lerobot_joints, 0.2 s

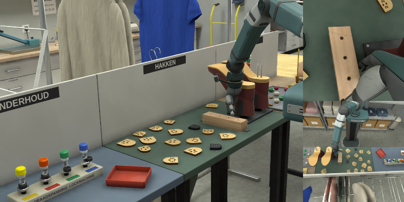R joints 28 63 81 35 26, 553 -226 846, -34 48 -81, 49 -65 -59, 66, tips 15 -8 124, 15 102 125, 6 44 74. Torso joints 738. Base. Camera -359 1305 1440, 64 -71 -28, -75 -66 -4
{"j1.pos": 27.6, "j2.pos": 62.8, "j3.pos": 80.6, "j4.pos": 35.4, "j5.pos": 25.8, "grip.pos": 69, "thumb_x.pos": 15.2, "thumb_y.pos": -8.3, "thumb_z.pos": 124.2, "index_x.pos": 15.0, "index_y.pos": 102.1, "index_z.pos": 124.6, "middle_x.pos": 6.0, "middle_y.pos": 43.7, "middle_z.pos": 74.1, "t1.pos": 738.3, "forward.pos": 0.0, "left.pos": 0.0, "turn_left.pos": 0.0}

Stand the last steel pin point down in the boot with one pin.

{"j1.pos": 27.2, "j2.pos": 63.5, "j3.pos": 79.2, "j4.pos": 35.7, "j5.pos": 25.7, "grip.pos": 69, "thumb_x.pos": 15.7, "thumb_y.pos": -7.6, "thumb_z.pos": 124.3, "index_x.pos": 15.2, "index_y.pos": 102.1, "index_z.pos": 124.4, "middle_x.pos": 5.7, "middle_y.pos": 43.5, "middle_z.pos": 74.0, "t1.pos": 738.2, "forward.pos": 0.0, "left.pos": 0.0, "turn_left.pos": 0.0}
